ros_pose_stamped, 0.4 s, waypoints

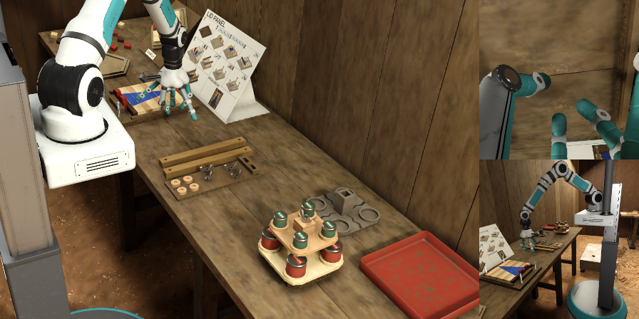R 464 404 898, -2 0 -100, 85 52 -2, 41, tips 0 -28 147, 113 -37 129, 17 23 147, -17 23 147, -112 -36 130. Base. Camera -169 -1157 1827, 42 72 -56, 88 -47 5
pose: {position: {x: 0.4643, y: 0.4037, z: 0.8980}, orientation: {x: -0.490, y: -0.871, z: 0.006, w: 0.009}}
gripper: {position: 0.0407}
thumb: {thumb_x: 0.0000, thumb_y: -0.0282, thumb_z: 0.1466}
index: {index_x: 0.1131, index_y: -0.0369, index_z: 0.1289}
middle: {middle_x: 0.0170, middle_y: 0.0229, middle_z: 0.1469}
ring: {ring_x: -0.0166, ring_y: 0.0230, ring_z: 0.1469}
little: {little_x: -0.1123, little_y: -0.0362, little_z: 0.1297}
base: {forward: 0.0000, left: 0.0000, turn_left: 0.000}

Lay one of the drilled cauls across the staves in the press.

pose: {position: {x: 0.4902, y: 0.3608, z: 0.8910}, orientation: {x: -0.787, y: -0.617, z: 0.004, w: 0.004}}
gripper: {position: 0.0409}
thumb: {thumb_x: 0.0000, thumb_y: -0.0285, thumb_z: 0.1472}
index: {index_x: 0.1135, index_y: -0.0371, index_z: 0.1284}
middle: {middle_x: 0.0171, middle_y: 0.0230, middle_z: 0.1469}
ring: {ring_x: -0.0167, ring_y: 0.0231, ring_z: 0.1468}
little: {little_x: -0.1129, little_y: -0.0363, little_z: 0.1298}
base: {forward: 0.0000, left: 0.0002, turn_left: 0.000}
